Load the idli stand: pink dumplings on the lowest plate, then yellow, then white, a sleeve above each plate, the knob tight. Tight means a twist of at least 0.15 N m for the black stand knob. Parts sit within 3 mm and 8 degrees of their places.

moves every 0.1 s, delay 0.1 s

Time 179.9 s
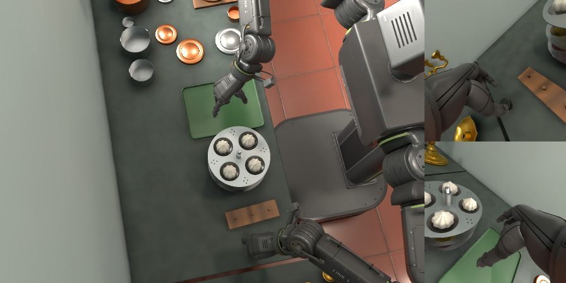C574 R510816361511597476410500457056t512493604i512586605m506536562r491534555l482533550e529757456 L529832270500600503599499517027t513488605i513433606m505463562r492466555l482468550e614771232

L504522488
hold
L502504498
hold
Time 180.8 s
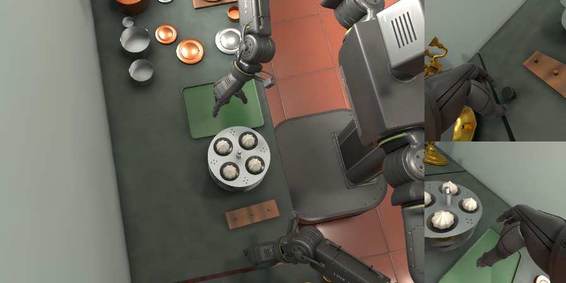C574 R510816361511597477410500457056t512493604i512586605m506536562r491534555l482533550e529757456 L530838266500600500598500519030t513489605i513431606m505464565r492466555l482468550e615772232

Lt500519499i505482499m499465539
Lt500517498i505485498m501454531
Lm501459513
Li502497499m501477501
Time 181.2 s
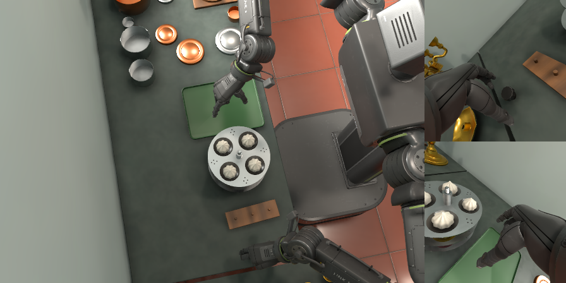C574 R510816361511597477410500457056t512493604i512586605m506536562r491534555l482533550e529757456 L530838266500600500598500519081t513509604i519412605m505420606r492466555l482468550e615772232

hold
hold
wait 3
L500501501t500492501i500503500m500503500
L499502501t500487501i500509500m500509500
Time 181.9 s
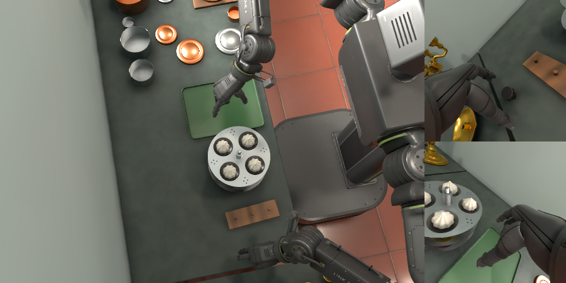C574 R510816361511597477410500457056t512493604i512586605m506536562r491534555l482533550e529757456 L530838266500600500598500519081t513510603i520413605m505411605r492466555l482468550e614772232

L499503502t500484501i500511500m500513500
L499504502t500487500i500508499m500512500
L499504502t500494500i500509499m500512500
L499504502t500494500i500505500m500510500
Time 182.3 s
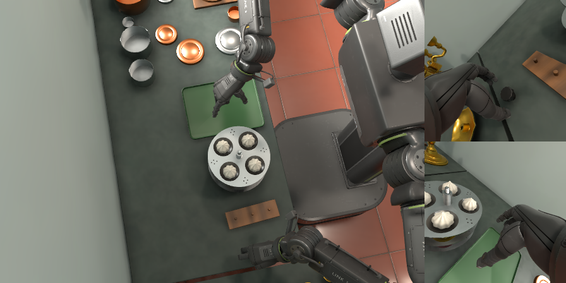C574 R510816361511597477410500457056t512493604i512586605m506536562r491534555l482533550e529757456 L529839267500600500598500519055t513493604i520425605m505425605r492466555l482468550e613772232

L498504502i500505500m500505500
L498504502i500501500m499500500
L498504501t500491500i500505500m500502500r500500499
L499504501t500499500i500501500m500501500r500500501
